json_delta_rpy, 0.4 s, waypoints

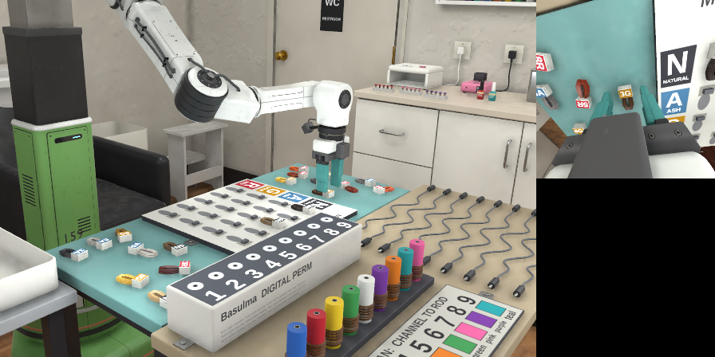R 758 265 34, 0 0 -100, -2 -100 0, 50. Base. Camera 1502 -888 494, -60 73 -31, 77 64 2

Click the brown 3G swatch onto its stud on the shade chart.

{"arm": {"position": {"x": -0.3, "y": -0.3, "z": -18.9}, "rotation": {"roll": 0.3, "pitch": -0.1, "yaw": 0.9}, "grip": 0.09}, "base": {"forward": -0.1, "left": 0.0, "turn_left": 0.0}}
